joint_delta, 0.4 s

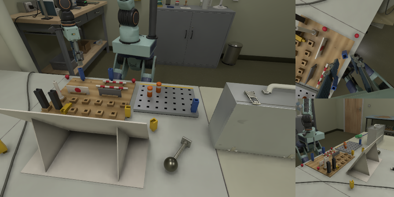R joints 10 15 -22 123 9 42 2, 367 -189 148, 1 0 -100, -64 -77 -1, 47. Torso joints 278. Base. Camera 1054 395 533, -76 -18 -63, -26 97 3

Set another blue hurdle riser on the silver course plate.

R504513503507506479494500
